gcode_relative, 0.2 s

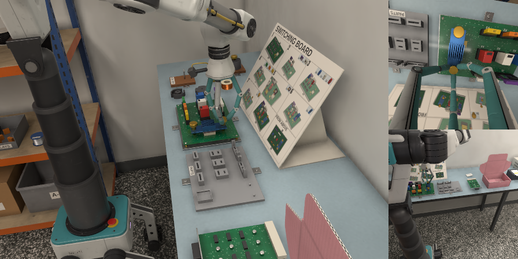R 535 -147 47, 0 1 -100, 38 93 1, 20, tips 0 -16 199, 15 9 200, -14 9 199. Base. Camera 388 -1090 616, 5 84 -53, 99 -12 -9

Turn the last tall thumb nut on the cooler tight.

G91 G1 X-0.6 Y0.4 Z-0.2 A0.3 B0.3 C13.7 S21.8
M100 (thumb) 0.0 -4.1 1.0
M100 (index) 6.2 2.2 1.9
M100 (middle) -5.0 3.0 2.0
